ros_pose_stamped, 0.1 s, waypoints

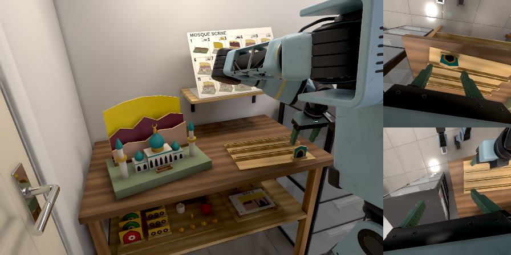R 341 -132 279, 0 0 -100, 0 100 0, 110. L 292 37 90, 26 -3 -97, 11 99 0, 68. Base. Camera -337 633 513, 88 -23 -41, -28 -96 -5
right_pose: {position: {x: 0.3407, y: -0.1315, z: 0.2791}, orientation: {x: 0.000, y: 1.000, z: 0.000, w: 0.000}}
right_gripper: {position: 0.1100}
left_pose: {position: {x: 0.2918, y: 0.0369, z: 0.0903}, orientation: {x: 0.056, y: 0.990, z: -0.008, w: 0.131}}
left_gripper: {position: 0.0682}
base: {forward: 0.0000, left: 0.0000, turn_left: 0.000}

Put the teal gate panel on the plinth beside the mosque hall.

right_pose: {position: {x: 0.3406, y: -0.1320, z: 0.2781}, orientation: {x: 0.000, y: 1.000, z: 0.000, w: 0.000}}
left_pose: {position: {x: 0.2909, y: 0.0391, z: 0.0813}, orientation: {x: 0.055, y: 0.990, z: -0.009, w: 0.131}}
base: {forward: 0.0001, left: 0.0004, turn_left: 0.000}
